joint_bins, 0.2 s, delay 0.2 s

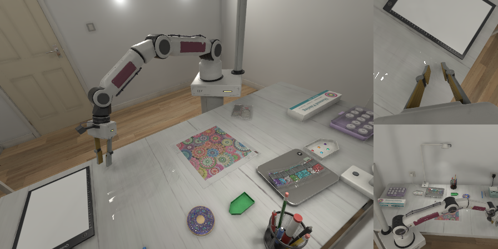R joints 27 69 46 6 43 -31, 748 -344 48, 37 -10 -92, -2 -99 10, 34. Camera 1106 202 561, -75 -29 -59, -28 95 -12

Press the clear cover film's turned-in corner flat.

120 109 155 124 125 138 73
